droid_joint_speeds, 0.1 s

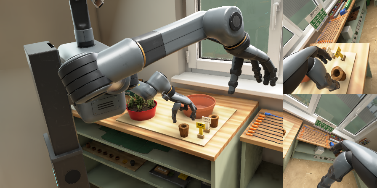R joints 87 146 -72 136 113 -60 12, 383 -449 1204, 0 0 -100, 100 0 0, 96, tips 17 -13 122, 29 106 123, 6 107 125, -18 107 121. L joints 39 35 -74 126 11 -88 77, 428 -34 900, -1 0 -100, -98 22 1, 69, tips 17 -4 124, 27 -89 125, 6 -89 125, -13 -40 66. Torso joints 687. Base. Camera -189 -998 1520, 37 84 -39, 89 -44 -10

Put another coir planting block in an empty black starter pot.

[0.01, -0.01, 0.03, -0.02, 0.02, -0.04, 0.00, 0.00, 0.000, 0.000, 0.000, 0.000, 0.000, 0.000, 0.000, 0.000, 0.000, 0.000, 0.000, 0.000, -0.05, 0.01, -0.11, -0.15, -0.11, 0.18, 0.05, 0.37, 0.000, -0.010, 0.000, -0.001, 0.011, 0.000, 0.000, 0.011, 0.000, 0.000, 0.000, 0.000, -0.014, 0.000, 0.000, 0.00]
